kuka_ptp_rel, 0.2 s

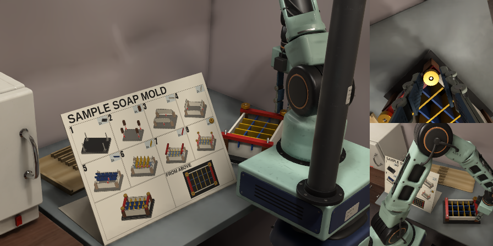R joints 22 35 -33 112 29 41 24, 330 -339 103, 0 0 -100, -99 12 0, 33. Torso joints 426. Base. Camera -543 996 796, 62 -65 -43, -71 -70 3

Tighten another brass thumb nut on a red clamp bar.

PTP_REL {A1 4.11, A2 -1.51, A3 5.48, A4 0.24, A5 -5.12, A6 -1.60, A7 -18.85}
